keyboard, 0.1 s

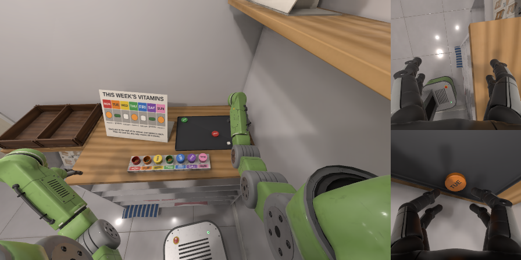R 315 642 615, 38 90 21, -48 0 88, 58, tips 18 -37 147, 18 37 147, -18 37 146, -18 -37 146. L -560 585 170, -28 96 3, 10 0 100, 126, tips 18 74 147, 18 -74 147, -18 -74 147, -18 74 147. Base. Camera 698, 0 76 65, 100 0 0

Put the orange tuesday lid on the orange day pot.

R> d1 f7 w1 e1 x1
